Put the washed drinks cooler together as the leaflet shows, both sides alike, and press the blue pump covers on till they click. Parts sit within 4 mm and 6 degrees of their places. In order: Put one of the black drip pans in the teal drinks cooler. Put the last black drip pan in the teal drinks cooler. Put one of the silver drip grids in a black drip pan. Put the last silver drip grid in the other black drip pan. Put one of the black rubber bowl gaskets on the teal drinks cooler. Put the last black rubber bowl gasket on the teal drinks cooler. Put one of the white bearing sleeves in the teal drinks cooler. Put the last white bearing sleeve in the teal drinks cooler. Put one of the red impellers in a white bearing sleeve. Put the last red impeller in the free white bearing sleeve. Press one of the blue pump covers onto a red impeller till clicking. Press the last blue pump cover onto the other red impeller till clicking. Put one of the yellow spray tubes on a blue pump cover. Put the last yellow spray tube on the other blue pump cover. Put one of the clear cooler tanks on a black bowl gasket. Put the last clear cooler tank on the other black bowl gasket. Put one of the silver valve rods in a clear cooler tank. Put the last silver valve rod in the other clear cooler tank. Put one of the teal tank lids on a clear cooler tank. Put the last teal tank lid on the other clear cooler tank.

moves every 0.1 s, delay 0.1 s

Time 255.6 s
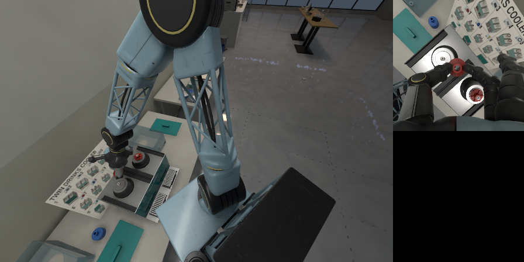C551 R395664316462591485452495587024t500475675i530595676m500522678r470595676e492509326

R501517484
R500509495
hold
hold
hold
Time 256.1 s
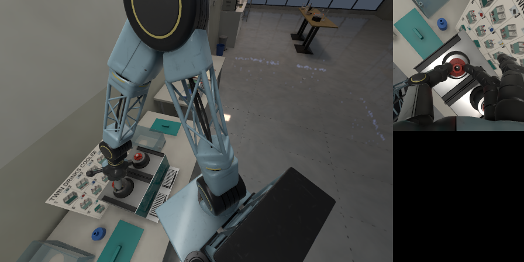C551 R396669307463591482448495585024t500475675i530595676m500522678r470595676e487511327

hold
hold
hold
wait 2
R501504500
R501508500501500500500
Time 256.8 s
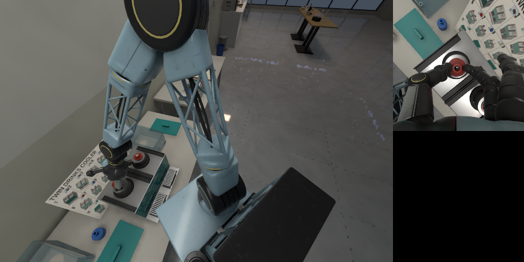C551 R396669307463591482448495585024t500475675i530595676m500522678r470595676e487511327

R500508501
R499506500
hold
hold
hold
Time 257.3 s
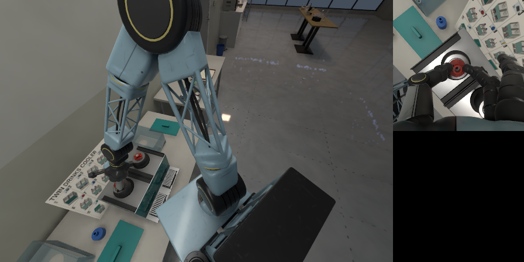C551 R396673307463591483448495585021t500475675i530595676m500520677r470595676e484512328

R501504500t500503499i500499500m500494498r500498501
R501509500i500502499m500495498r500501500
R500510500i500504498r500503498
R500509501t500502500i500505497m500496499r500505497
R501505501i500505497r500505497
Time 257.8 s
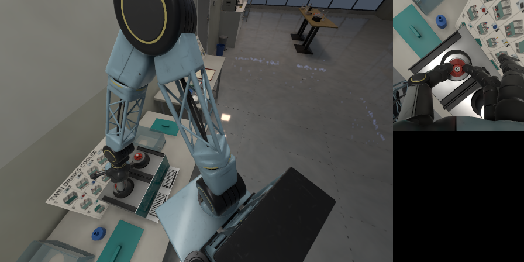C551 R396676307463591483448495585022t500475675i530597675m500520677r470596675e481514330

Ri500504498r500505498
Rt500503499i500502499m500494498r500502500
Rt500504499i500498501m500493498r500498501
Rm500492497r500496502
Rt500502499i500504498m500496498r500504498
Rt500498500i500514492m500503500r500518489
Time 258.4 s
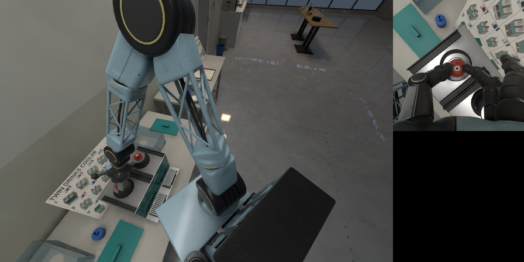C551 R396677307463591483448495585022t500475675i530599674m500520677r470599674e480514330

Rt500495501i500521486m500507501r500522485
Ri500519487m500508501r500517488
Rt500495501i500512491m500508501r500511491
Ri500506495
Rt500497500m500501500
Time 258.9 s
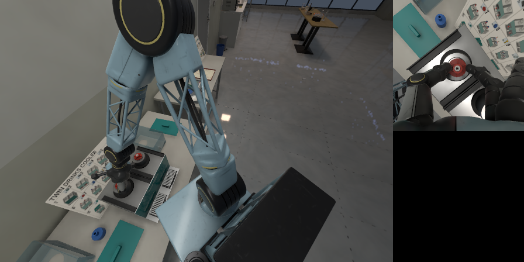C551 R396677307463591483448495585034t500471676i530622659m500528678r470623658e480514330

R500498499t500497500i500503497
R500485500i500505496
R500470500t500500501
R501465500t500501500i500503497
R500470500t500502500
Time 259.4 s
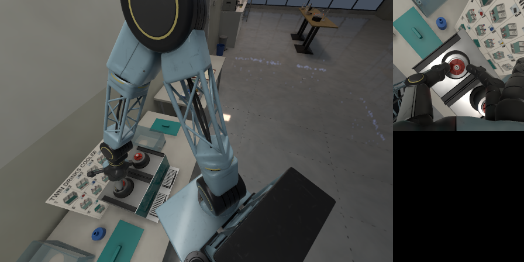C551 R396668307463591483448494585036t500469676i530625657m500528678r470624657e486511326

R499483500
hold
hold
hold
B499500500
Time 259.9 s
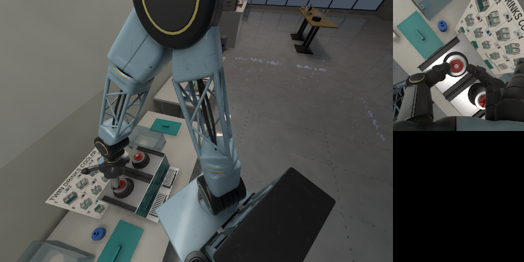C551 R396662307463591483448495585035t500470676i530625657m500528678r470624657e493507321

B491500500
B476500500
B461500502
R502498498 B453500503
B453500503
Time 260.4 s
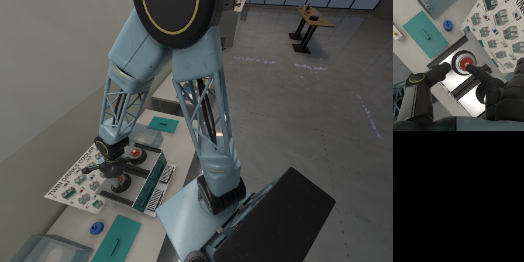C551 R396662307463591483448495585035t500470676i530625657m500528678r470624657e491508324

B461499503
B474499502
B490500501
B500500505
B503500513
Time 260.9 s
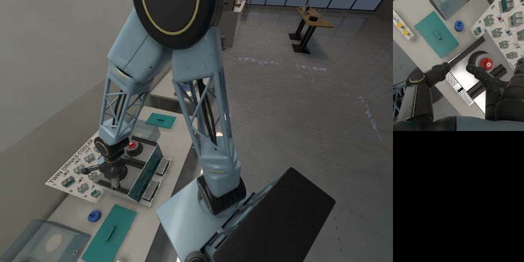C551 R396662307463591483448494585035t500470676i530625657m500528678r470624657e493507321

B504500523
B506500533
R499500499 B508500542
B509500550
B509500557
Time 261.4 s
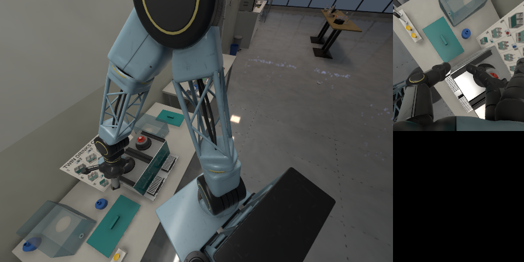C551 R396662306463591483448495585035t500470676i530625657m500528678r470624657e494507321

B510500563
B511500568
R500501500 B512500572
B513500575
B513500577
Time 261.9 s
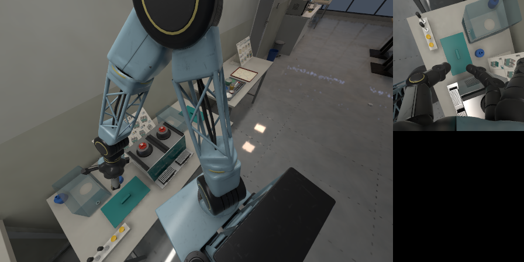C551 R396662306463591483448495585035t500470676i530625657m500528678r470624657e494507322

B512501577
B512501577
B512501574
B512500570
B511500566
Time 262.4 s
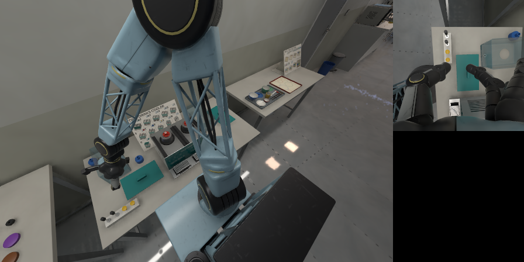C551 R396662306463591483448495585035t500470676i530625657m500528678r470624657e494507322

B510500561
B509500555
B508500547
B507500539
B505500530
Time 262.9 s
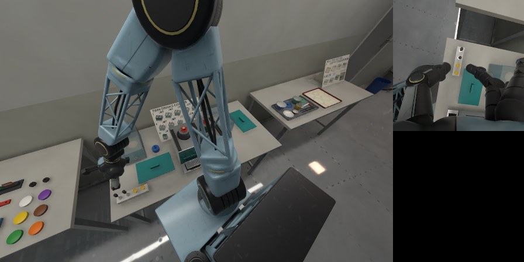C551 R396662306463591483448495585035t500470676i530625657m500528678r470624657e493507321

R501499501 B503500522
R501499501 B502500512
hold
R500500501
hold
